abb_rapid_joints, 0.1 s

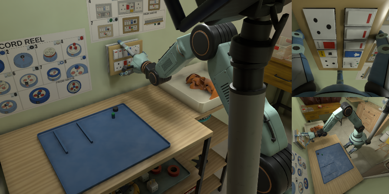R joints 6 28 98 -6 -47 35, 739 -59 211, 100 -3 -1, 0 -50 86, 142, tips 0 -91 141, 76 47 142, -75 41 144. Torso joints 149. Base. Camera -199 530 663, 68 -51 -53, -59 -81 1
MoveAbsJ [5.8,28.1,97.6,-5.8,-46.5,35.2], vmax, fine, tool0;
g_MoveTo 142.1;
Set_thumb [0.0,-91.4,140.5];
Set_index [76.3,46.6,141.7];
Set_middle [-74.6,41.0,143.9];
Set_torso [149.3];
Set_base [0.0,0.0,0.0];

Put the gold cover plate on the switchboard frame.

MoveAbsJ [5.6,27.4,98.8,-5.0,-47.2,34.8], vmax, fine, tool0;
Set_thumb [0.0,-92.3,140.5];
Set_index [76.3,46.5,142.7];
Set_middle [-74.6,41.0,144.9];
